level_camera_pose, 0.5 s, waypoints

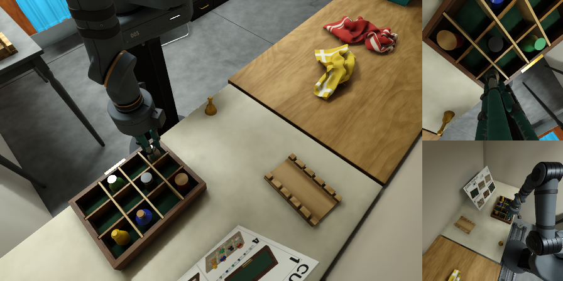R -192 602 358, 0 100 0, -71 0 -70, 27. Base. Camera 672, -3 84 54, 100 3 0
R452650340500600500429500430027 B500500500

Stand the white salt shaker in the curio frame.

R452651340499600500429500430039
